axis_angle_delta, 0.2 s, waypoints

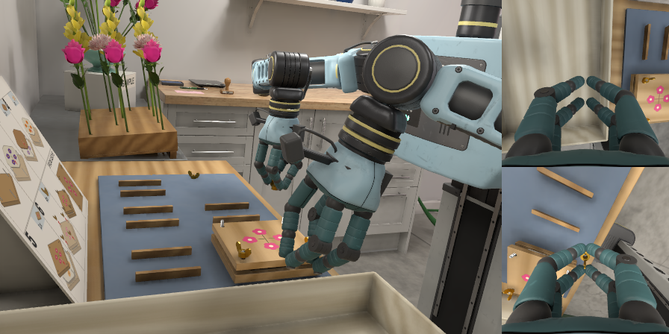R 323 -155 105, -1 0 -100, -92 -40 1, 0, tips 19 -6 130, 19 8 130, -19 5 131, -19 -8 130. L 449 223 147, 31 -13 -94, -2 -99 13, 2, tips 19 9 131, 19 -9 131, -19 -9 131, -19 9 131. Base. Camera 674 623 376, -34 -90 -28, -94 33 9

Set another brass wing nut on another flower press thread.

right position: -0.5 3.7 -0.1; rotation: 0.00 0.00 1.00 12.5; thumb: 0.0 0.8 -0.4; index: 0.0 -1.3 -0.6; middle: 0.0 -1.3 -0.7; ring: 0.0 1.2 -0.6
left position: 0.0 0.0 0.0; rotation: -0.99 -0.02 -0.16 0.1; gripper: 0.1; thumb: 0.0 0.0 0.0; index: 0.0 0.0 0.0; middle: 0.0 0.0 0.0; ring: 0.0 0.0 0.0
base: 0.0 0.0 0.0
